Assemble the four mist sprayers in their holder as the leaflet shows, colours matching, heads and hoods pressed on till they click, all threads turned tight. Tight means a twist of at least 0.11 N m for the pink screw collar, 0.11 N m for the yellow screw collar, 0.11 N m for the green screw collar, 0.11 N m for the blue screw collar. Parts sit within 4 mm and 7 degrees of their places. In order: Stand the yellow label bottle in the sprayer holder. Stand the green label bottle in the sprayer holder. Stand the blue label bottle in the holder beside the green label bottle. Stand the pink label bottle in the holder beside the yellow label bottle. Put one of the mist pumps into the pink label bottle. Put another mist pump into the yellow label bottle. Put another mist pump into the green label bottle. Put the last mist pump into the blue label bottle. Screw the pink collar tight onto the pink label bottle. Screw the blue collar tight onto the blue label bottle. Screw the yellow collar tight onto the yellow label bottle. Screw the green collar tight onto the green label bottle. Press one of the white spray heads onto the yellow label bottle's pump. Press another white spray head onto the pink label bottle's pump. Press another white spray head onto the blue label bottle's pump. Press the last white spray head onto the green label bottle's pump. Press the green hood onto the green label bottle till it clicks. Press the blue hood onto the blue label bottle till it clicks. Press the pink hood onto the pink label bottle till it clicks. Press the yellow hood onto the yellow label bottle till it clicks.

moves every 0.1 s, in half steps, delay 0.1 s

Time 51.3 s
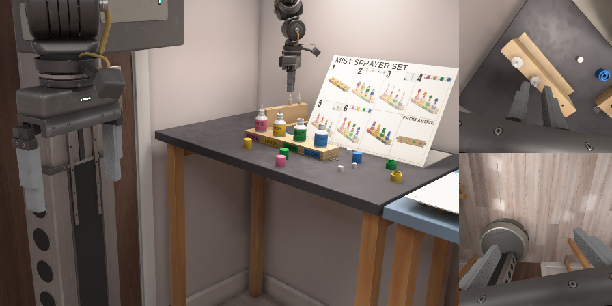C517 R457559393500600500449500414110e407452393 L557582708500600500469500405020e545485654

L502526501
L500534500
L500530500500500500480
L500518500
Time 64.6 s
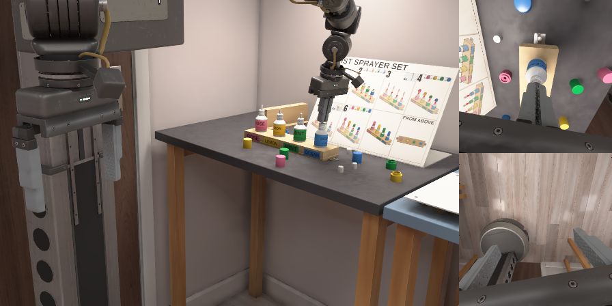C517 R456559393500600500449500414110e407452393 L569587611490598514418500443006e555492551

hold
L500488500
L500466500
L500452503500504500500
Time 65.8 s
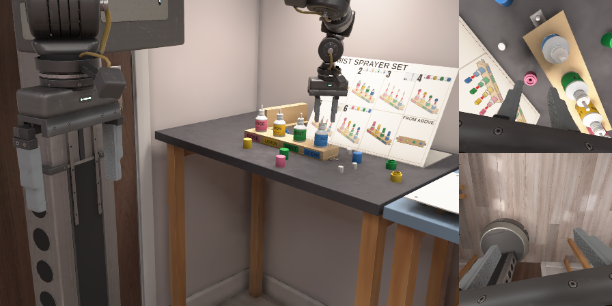C517 R457559393500600500449500414110e407452393 L574593627499600506401499510043e561498566

L505568525490554499500
L504542508496528499500
L500520500
hold
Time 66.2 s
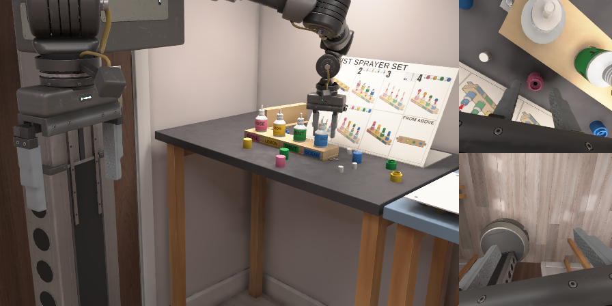C517 R457559393500600500449500414110e407452393 L575604632500600500410500543044e561509578

hold
hold
L502516501
L502532501
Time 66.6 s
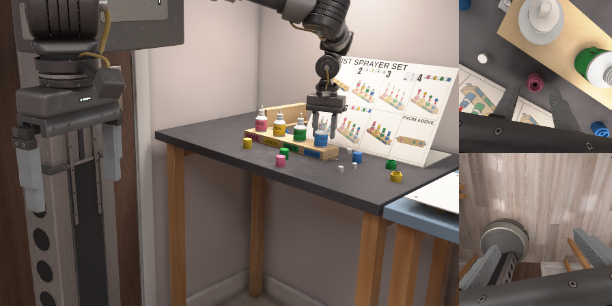C517 R457559393500600500449500414110e407452393 L575605631500600500410500543044e561510579

L500544500
L500538500500500500460
L498524499500500500460
L500510500500500500460
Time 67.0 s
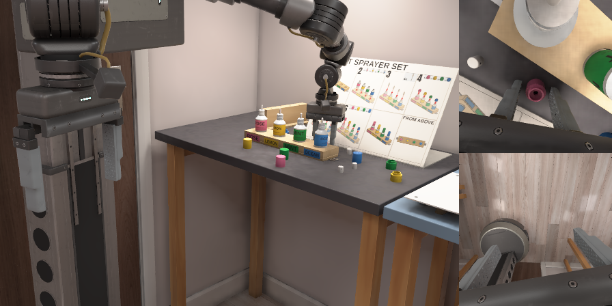C517 R457559393500600500449500414110e407452393 L576612631500600500410500543034e560514580

L500502500500500500473
L500498500
L500484500500494500500
L499464502500486500500
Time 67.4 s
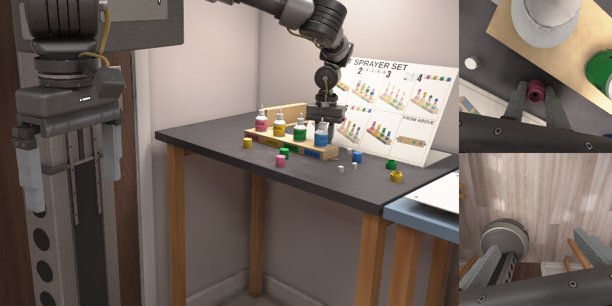C517 R457559393500600500449500414110e407452393 L575612631500600500410500543027e560515580

L490434505500462500500
L478410510500434500500
L459398518500408500500
L443402528499392502500e522396524
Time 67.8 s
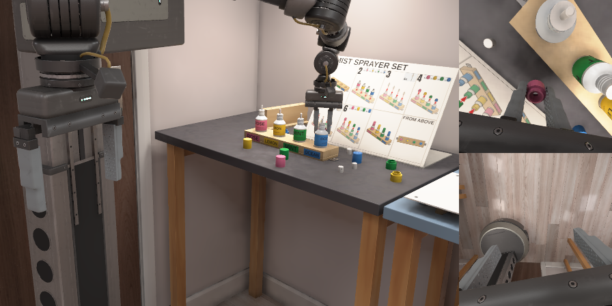C517 R457559393500600500449500414110e407452393 L573599633501600500401501514027e562506579

L428418536499386502500e519394542
L418436538497384503500
L410452542497384503500
L407460545500382503500
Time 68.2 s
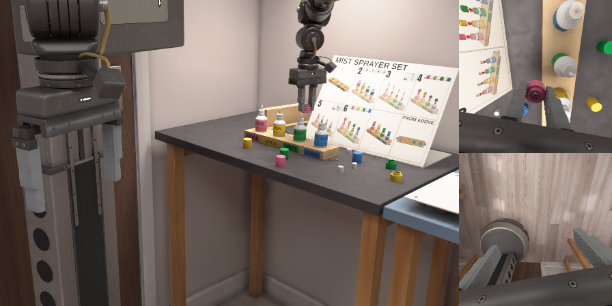C517 R457559393500600500449500414110e407452394 L559584639501600500418500443027e566488585

L402468548500382503500
L399474548499388502500
L394486552499394502500
L401502550500408500500
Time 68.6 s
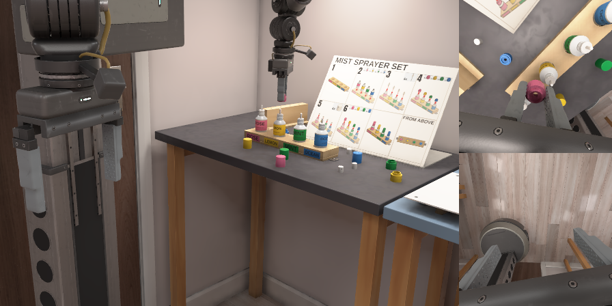C517 R457559393500600500449500414110e407452394 L541578648500600500481500402027e566481599

L425518536500434500500
L458528519500464500500
L485520506500486503500
L497510500502496501500
